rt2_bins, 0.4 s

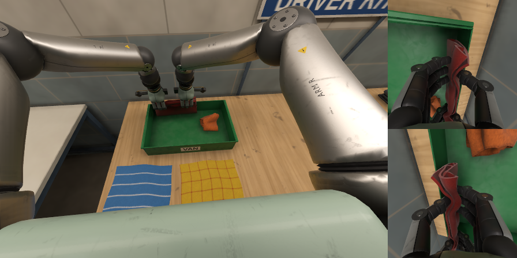R 671 -14 136, 28 -1 -96, -96 0 -28, 8, tips 0 -11 144, 23 9 146, 0 15 147, -23 9 146. L 671 131 133, 28 1 -96, 96 -1 28, 9, tips 0 13 144, 23 -11 146, 0 -14 147, -23 -11 145. Base. Head -5 55. Camera 129 -6 652, 57 -5 -82, -9 -100 0

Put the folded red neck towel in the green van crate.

0 111 128 103 128 128 128 255 128 128 128 128 128 128 128 128 128 128 128 128 111 128 103 128 128 128 255 128 128 128 128 128 128 128 128 128 128 128 128 128 128 128 128 128
